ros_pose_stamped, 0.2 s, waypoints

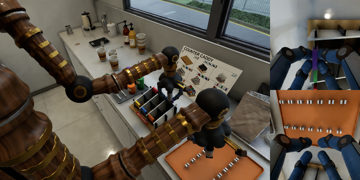R 549 -331 1056, 25 2 -97, -68 71 -16, 25, tips 0 -23 179, 22 0 178, 0 22 178, -23 0 178. L 646 -19 1005, 8 -1 -100, -71 -71 -5, 17, tips 0 19 179, 18 -1 179, 1 -18 179, -18 1 179. Base. Camera 174 -486 1641, 36 67 -65, 84 -54 -9
right_pose: {position: {x: 0.5488, y: -0.3315, z: 1.0560}, orientation: {x: -0.377, y: 0.917, z: -0.039, w: 0.122}}
right_gripper: {position: 0.0250}
right_thumb: {thumb_x: 0.0000, thumb_y: -0.0229, thumb_z: 0.1787}
right_index: {index_x: 0.0221, index_y: -0.0005, index_z: 0.1784}
right_middle: {middle_x: 0.0001, middle_y: 0.0218, middle_z: 0.1785}
right_ring: {ring_x: -0.0226, ring_y: 0.0002, ring_z: 0.1783}
left_pose: {position: {x: 0.6459, y: -0.0191, z: 1.0047}, orientation: {x: -0.923, y: 0.382, z: -0.036, w: 0.011}}
left_gripper: {position: 0.0173}
left_thumb: {thumb_x: 0.0000, thumb_y: 0.0186, thumb_z: 0.1787}
left_index: {index_x: 0.0177, index_y: -0.0006, index_z: 0.1790}
left_middle: {middle_x: 0.0005, middle_y: -0.0183, middle_z: 0.1786}
left_ring: {ring_x: -0.0180, ring_y: 0.0005, ring_z: 0.1788}
base: {forward: 0.0000, left: 0.0000, turn_left: 0.000}

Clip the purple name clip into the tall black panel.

right_pose: {position: {x: 0.5496, y: -0.3316, z: 1.0555}, orientation: {x: -0.377, y: 0.917, z: -0.038, w: 0.122}}
right_gripper: {position: 0.0249}
right_thumb: {thumb_x: 0.0000, thumb_y: -0.0230, thumb_z: 0.1784}
right_index: {index_x: 0.0222, index_y: -0.0004, index_z: 0.1784}
right_middle: {middle_x: 0.0001, middle_y: 0.0223, middle_z: 0.1784}
right_ring: {ring_x: -0.0225, ring_y: 0.0002, ring_z: 0.1783}
left_pose: {position: {x: 0.6463, y: -0.0193, z: 0.9952}, orientation: {x: -0.924, y: 0.382, z: -0.025, w: 0.003}}
left_gripper: {position: 0.0025}
left_thumb: {thumb_x: 0.0000, thumb_y: 0.0162, thumb_z: 0.1776}
left_index: {index_x: 0.0148, index_y: 0.0014, index_z: 0.1780}
left_middle: {middle_x: -0.0014, middle_y: -0.0163, middle_z: 0.1776}
left_ring: {ring_x: -0.0153, ring_y: -0.0018, ring_z: 0.1774}
base: {forward: 0.0001, left: 0.0001, turn_left: 0.000}
